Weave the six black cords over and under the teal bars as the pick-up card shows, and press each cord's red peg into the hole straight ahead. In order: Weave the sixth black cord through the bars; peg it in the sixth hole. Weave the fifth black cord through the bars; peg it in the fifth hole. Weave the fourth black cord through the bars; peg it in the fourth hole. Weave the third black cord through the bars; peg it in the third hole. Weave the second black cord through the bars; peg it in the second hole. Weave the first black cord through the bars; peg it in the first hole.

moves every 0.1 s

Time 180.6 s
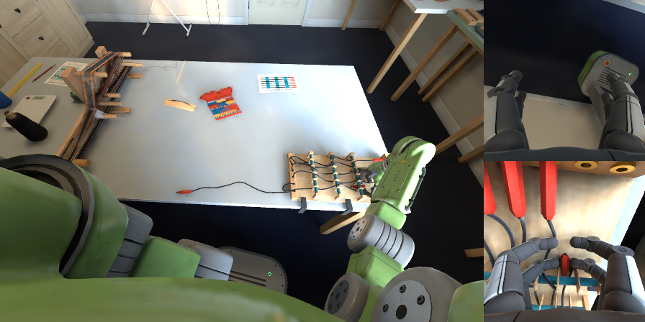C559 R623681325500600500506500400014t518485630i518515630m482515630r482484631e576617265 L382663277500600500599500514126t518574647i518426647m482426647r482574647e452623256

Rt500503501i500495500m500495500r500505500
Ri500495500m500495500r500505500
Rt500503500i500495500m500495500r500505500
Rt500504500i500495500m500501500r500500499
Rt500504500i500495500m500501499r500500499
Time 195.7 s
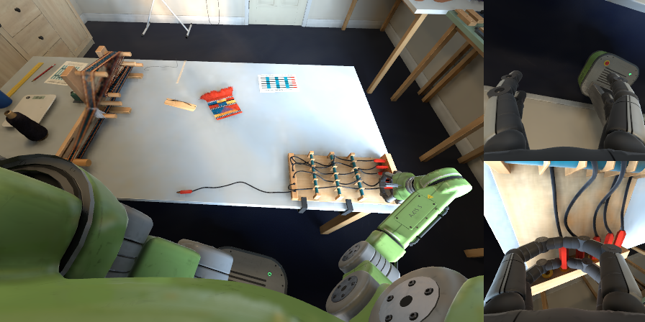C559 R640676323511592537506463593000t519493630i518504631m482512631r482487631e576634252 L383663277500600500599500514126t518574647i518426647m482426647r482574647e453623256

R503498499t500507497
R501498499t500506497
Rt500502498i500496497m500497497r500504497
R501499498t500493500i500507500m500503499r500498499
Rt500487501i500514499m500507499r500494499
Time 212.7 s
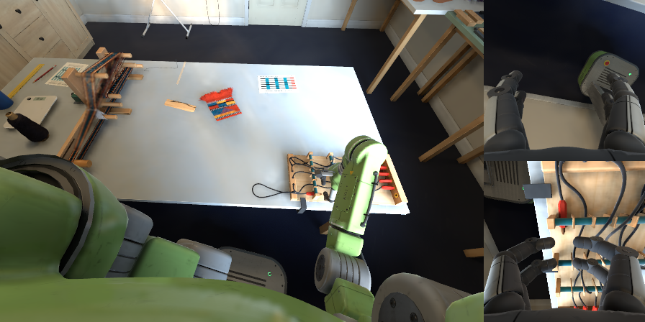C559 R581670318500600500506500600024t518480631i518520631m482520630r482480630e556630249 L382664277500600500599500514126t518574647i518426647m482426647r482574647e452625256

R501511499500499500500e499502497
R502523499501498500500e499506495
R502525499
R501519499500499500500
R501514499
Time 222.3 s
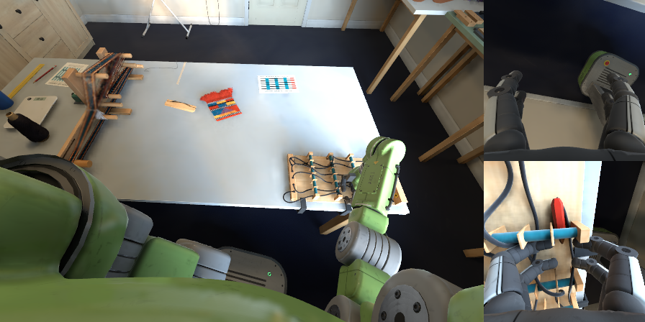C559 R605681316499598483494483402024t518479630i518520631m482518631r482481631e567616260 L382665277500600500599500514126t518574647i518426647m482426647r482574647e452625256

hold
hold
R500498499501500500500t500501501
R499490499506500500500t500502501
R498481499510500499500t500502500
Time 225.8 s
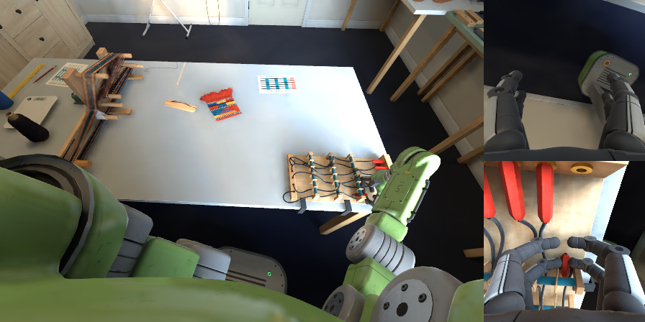C559 R624682317500600500505500400008t518488631i518511631m482513632r482488632e574617259 L382665277500600500599500514126t518574647i518426647m482426647r482574647e452625256

Rt500504500i500495500m500500499
Rt500504500i500495500
Rt500504499i500495500
Rt500504500i500495500
Rt500504500i500495500
Rt500504500i500494500
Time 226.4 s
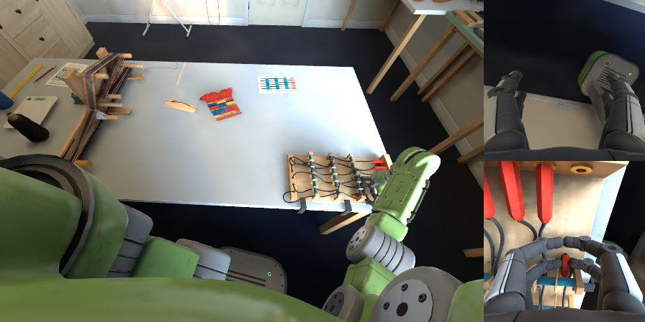C559 R624682317500600500505500400000t518493632i518505633m482514631r482488631e574617259 L382664277500600500599500514126t518574647i518426647m482426647r482574647e452625256

Rt500505499
Rt500502497i500496496m500497498r500503498
Ri500495495m500496498r500504498
Rt500503497m500495499r500505499
Rt500503498i500495497r500504499
hold
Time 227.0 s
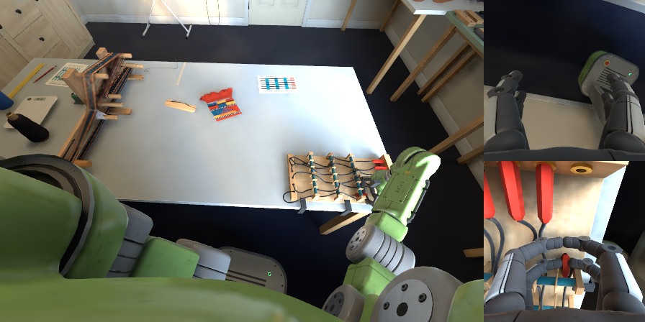C559 R624682317500600500505500400000t518493631i518505631m482513631r482489631e574617259 L382664277500600500599500514126t518574647i518426647m482426647r482574647e452625256

R500498498500505498500t500505497i500493496m500493497r500507497
R501495497500511496500i500492495m500493496r500507496
R501493497500510491500
R501491497499504485500t500506497i500491495
R501490497499501482500
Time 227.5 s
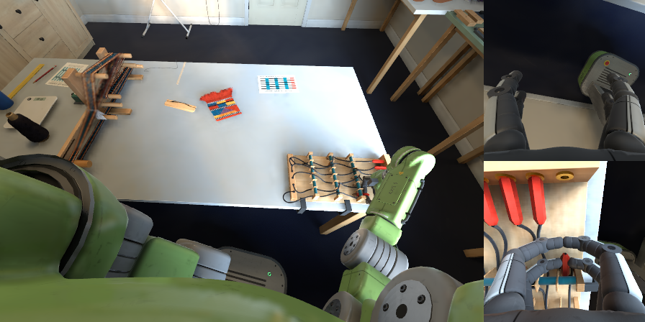C559 R625680316513599499494500400000t518493631i518504631m482513631r482489631e569619256 L382664277500600500599500514126t518574647i518426647m482426647r482574647e452625256

R501490497499500481500
R502491497499500481500t500503498i500494497m500495497r500505497
R503491498499500482500t500502498i500496497m500496498r500504498
R505489498499500484500
R509488499500500488500t500502498
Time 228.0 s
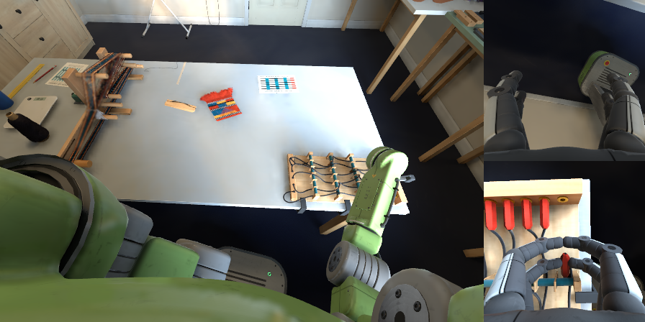C559 R627675315543590497494500400000t518493631i518505631m482513631r482489631e561622250 L382665277500600500599500514126t518574647i518426647m482426647r482574647e452625256

R513488499501502495500i500496498
R515491498502505504500
R512493498505513514500i500497498
R506496498508522521500t500502499
R501497499510528525500
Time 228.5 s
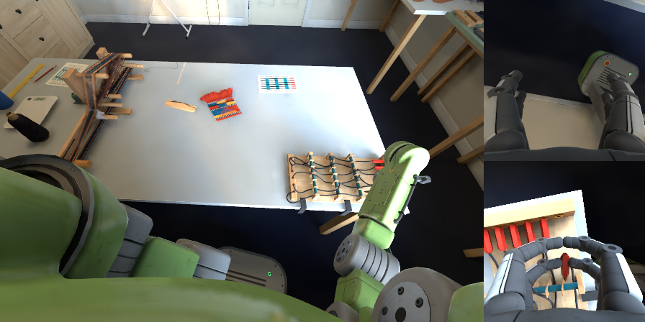C559 R633670314532595496475505403000t518493631i518505631m482513631r482489631e567619255 L382665277500600500599500514126t518574647i518426647m482426647r482574647e452625256

R500497498510530525500
R500497497510534520500t500501499
R499498497509537515500i500497498
R497499498506540509500
R496499498504541505500
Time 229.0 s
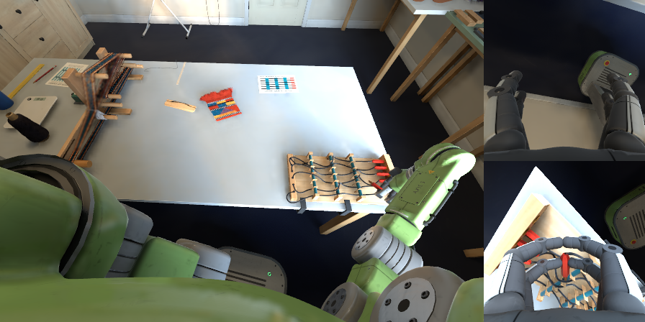C559 R631670314500600505421503438000t518492631i518505631m482513631r482489631e576617258 L382664277500600500599500514126t518574647i518426647m482426647r482574647e452625256

R496499498503542503500
R497500498503542503500
R497500499502541503500i500498498
R496500500502541504500
R496499500503542504500
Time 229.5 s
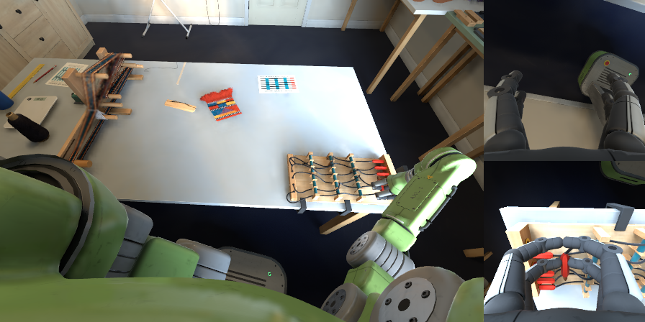C559 R630670314500600510400499509000t518492631i518505630m482513631r482489631e575622255 L382664277500600500599500514126t518574647i518426647m482426647r482574647e452625256

R497499499503542504500t500501499
R497499499503542505500
R497499500503542506500
R497500501502541506500
R498500501502541506500
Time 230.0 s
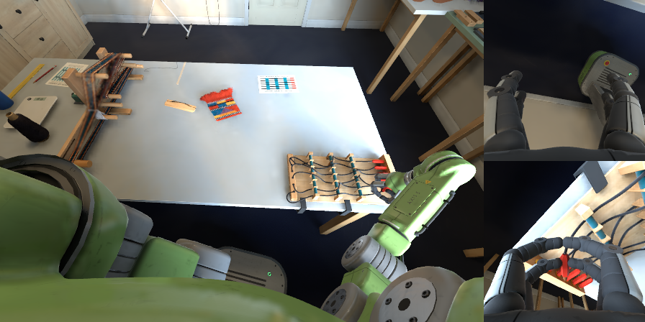C559 R628670314500599514434489575000t518492630i518505630m482513631r482489631e574626254 L382664277500600500599500514126t518574647i518426647m482426647r482574647e452625256

R498499501503541506500
R498500500504541507500
R499505500507538507500
R500512500511533507500
R501517499514520505500
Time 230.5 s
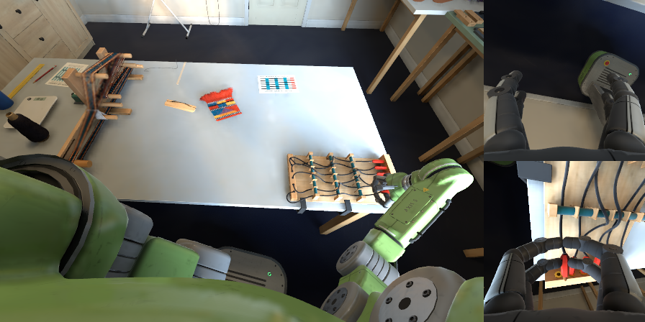C559 R628672315501597525499476597000t518492630i518505630m482513631r482489631e571631251 L382665277500600500599500514126t518574647i518426647m482426647r482574647e452625256

R501518498514508502500
R501513498509502500500
R500505499504500499500
hold
hold
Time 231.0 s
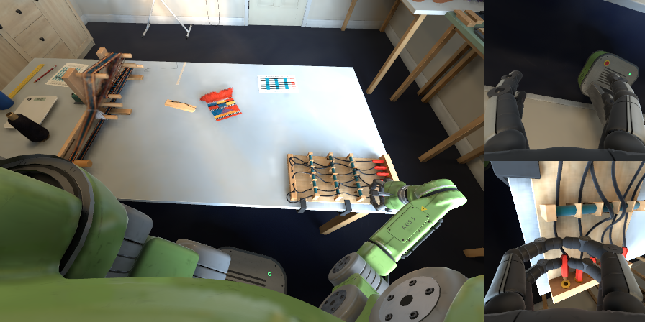C559 R628678316502593537506463593000t518492630i518505630m482513631r482489631e568635246 L382664277500600500599500514126t518574647i518426647m482426647r482574647e452625256

hold
hold
R503500499
R506500498500499499500
R508500498
R507499499
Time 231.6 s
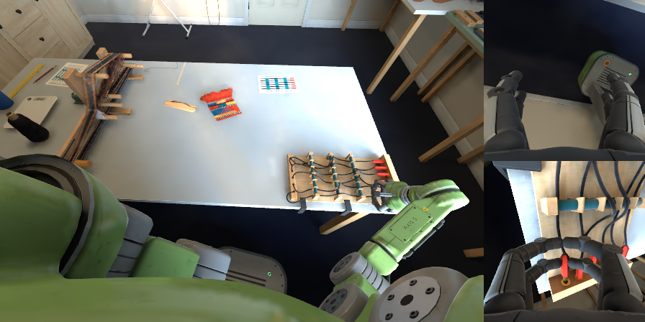C559 R630678315503593537505463593000t518492630i518505630m482513631r482489631e569635246 L382664277500600500599500514126t518574647i518426647m482426647r482574647e452625256

R507499499
R506499499
hold
hold
hold
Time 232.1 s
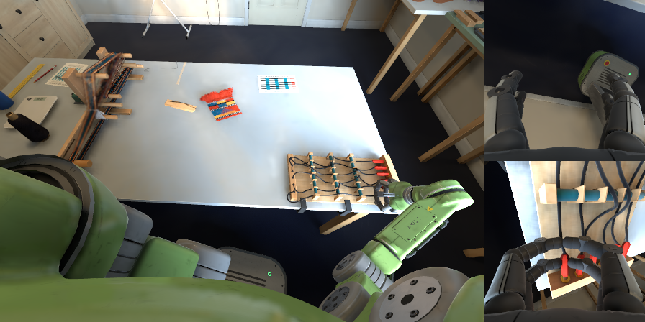C559 R632678315503593537505463593000t518492630i518505630m482513631r482489631e570635247 L382665277500600500599500514126t518574647i518426647m482426647r482574647e452625256

hold
R508500499501501497500
R514500499500502495500
R517499499500502495500t500502499i500497499
R515499499500502496500t500504498i500494497m500493496r500507496
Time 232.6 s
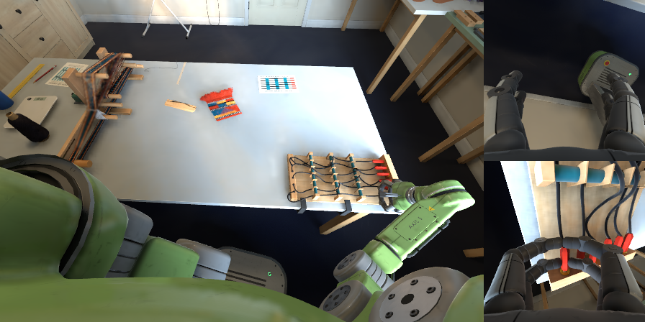C559 R637678315509592537505462593000t518492630i518505630m482513631r482488631e571635247 L382665277500600500599500514126t518574647i518426647m482426647r482574647e452625256

R513499499500501497500t500505498i500493497
R512499498500501497500t500505498i500493497
Ri500493497
Rt500505498
R507498499i500492497
hold
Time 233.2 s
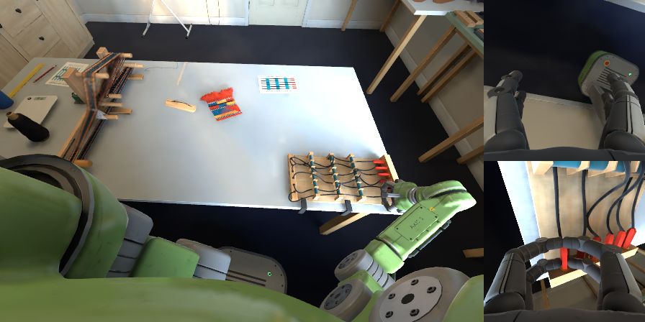C559 R640678315511592537505462593000t518493631i518504630m482513631r482488631e572635247 L383665277500600500599500514126t518574647i518426647m482426647r482574647e453625256

hold
Ri500492496
R506498499
R502498499
R501498499i500493496m500494496
R501498499t500498499i500501499m500499498r500501498
Rt500490501i500511500m500504499r500495499
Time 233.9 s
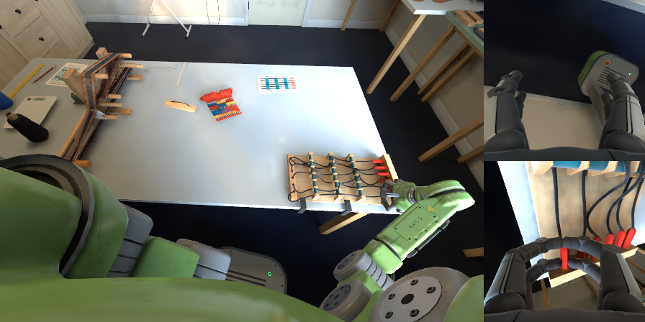C559 R639678315511592537505462593000t518493631i518505630m482513631r482488631e571635247 L382665277500600500599500514126t518574647i518426647m482426647r482574647e452625256

Rt500487501i500515500m500507499r500492499
Rt500490500i500516501m500507500r500492500
Rt500496499i500513501m500504500r500495500
R499500499i500504500
hold
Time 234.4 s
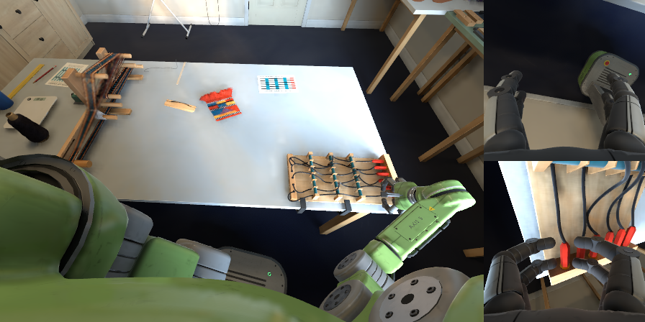C559 R639678315512592537505462592025t518481631i518522630m482519630r482480630e571635247 L382664277500600500599500514126t518574647i518426647m482426647r482574647e452625256

R498495499i500498500
R498485500
R495476500498499501500t500495500i500504500m500505500r500496500
R489471500495497501500t500489501i500510500m500511500r500490500
R483473501487491502500t500486504i500515505m500515505r500485505
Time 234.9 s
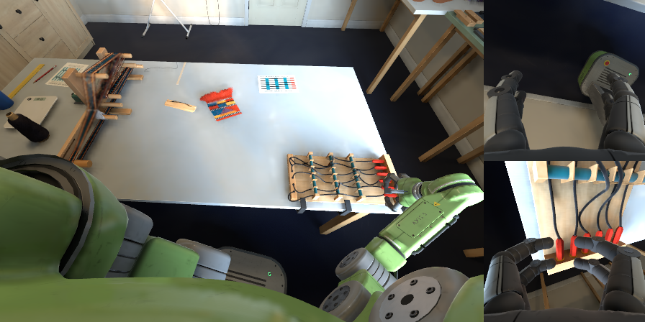C559 R637669315511593534503465594031t518476631i518524630m482523630r482477630e572633248 L382664277500600500599500514126t518574647i518426647m482426647r482574647e452625256

R477479501476484504500t500486509i500518512m500518512r500482512
R472481503473475504500t500485514i500514514m500514514r500486514
R465481505479467502500t500481512i500518511m500518511r500482511
R461480505487461500500t500480507i500518506m500518506r500482506
R459480504494457500500t500481502i500519502m500519502r500481502
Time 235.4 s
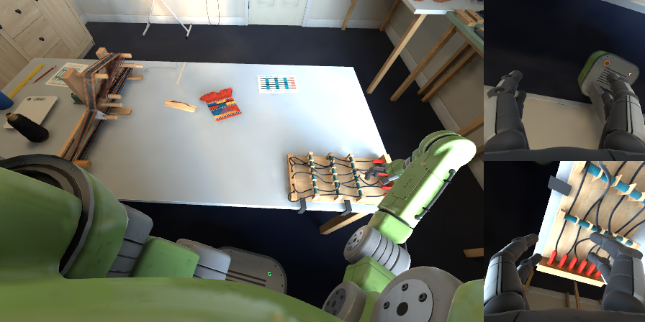C559 R621659316501600502458499591085t518449647i518551646m482550646r482450646e573620258 L382664277500600500599500514126t518574647i518426647m482426647r482574647e452625256

R459479504498456500500t500482499i500518500m500519500r500481500
R460479505500456501500t500483499i500517499m500518499r500482499
R461480506500457501500m500512500
R464481507499458501500i500506500r500494500
R469484506499463500500
